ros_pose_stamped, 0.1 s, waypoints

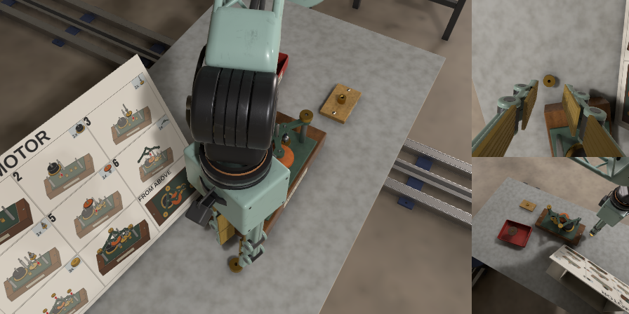R 1001 394 93, -1 0 -100, -29 -96 0, 42. Camera 1309 573 834, -50 -30 -81, -51 86 0
pose: {position: {x: 1.0014, y: 0.3936, z: 0.0934}, orientation: {x: 0.989, y: -0.148, z: -0.005, w: 0.000}}
gripper: {position: 0.0424}

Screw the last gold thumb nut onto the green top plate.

pose: {position: {x: 1.0049, y: 0.3962, z: 0.0699}, orientation: {x: 0.998, y: -0.067, z: 0.001, w: 0.000}}
